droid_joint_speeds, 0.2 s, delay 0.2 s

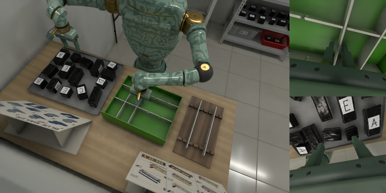R joints 101 76 -70 120 -131 133 -3, 422 -358 180, 0 0 -100, 0 -100 0, 70. L joints 99 29 -97 98 -125 99 36, 513 110 31, -1 1 -100, -5 -100 0, 20. Torso joints 227. Base. Camera 937 265 880, -47 -15 -87, -37 93 4

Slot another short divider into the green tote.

[0.00, 0.01, 0.00, 0.01, 0.00, 0.00, 0.01, 0.36, 0.22, 0.11, 0.05, 0.10, 0.13, 0.17, -0.12, 0.82, 0.000, 0.000, 0.000, 0.00]
